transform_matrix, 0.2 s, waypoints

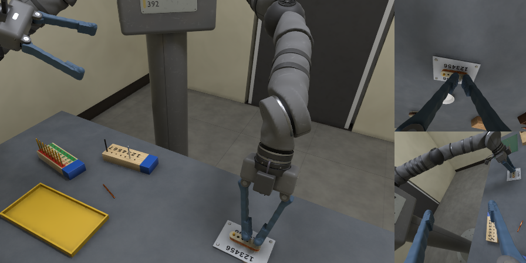R 395 -238 315, 3 90 -43, 89 -22 -40, 124. L 753 56 37, 24 -21 -95, 66 75 0, 8. Camera 1090 -144 548, -80 19 -57, 23 97 1
right matrix: 0.459 0.888 0.032 0.395 0.367 -0.223 0.903 -0.238 0.809 -0.403 -0.428 0.315; gripper: 0.124
left matrix: -0.713 0.660 0.237 0.753 0.627 0.752 -0.206 0.056 -0.314 0.001 -0.949 0.037; gripper: 0.008

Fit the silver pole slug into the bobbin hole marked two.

right matrix: 0.459 0.888 0.032 0.395 0.367 -0.222 0.903 -0.238 0.809 -0.403 -0.428 0.315
left matrix: -0.722 0.642 0.258 0.759 0.606 0.767 -0.213 0.051 -0.334 0.002 -0.942 0.045; gripper: 0.009
